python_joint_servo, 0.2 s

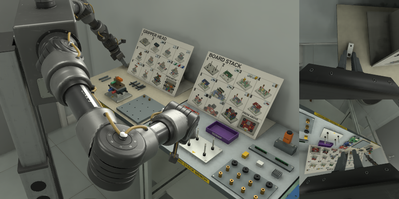R joints 53 80 -70 123 -42 12 55, 400 -310 1107, 19 68 -71, -97 26 -1, 21. L joints 57 69 -120 56 -2 11 -71, 444 735 883, 46 9 -88, 19 -98 0, 14. Torso joints 928. Base. Camera 97 -1057 1774, 23 81 -54, 96 -29 -1
right.servo_j([0.919, 1.399, -1.223, 2.154, -0.735, 0.209, 0.957])
right.gripper.move(0.021)
left.servo_j([0.989, 1.210, -2.086, 0.981, -0.039, 0.189, -1.233])
left.gripper.move(0.014)
torso.move(0.928)
base.move(0.000, 0.000, 0.000)

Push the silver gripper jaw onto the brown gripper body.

right.servo_j([0.918, 1.401, -1.223, 2.154, -0.733, 0.210, 0.956])
left.servo_j([1.089, 1.286, -2.086, 1.109, -0.127, 0.132, -1.271])
left.gripper.move(0.000)
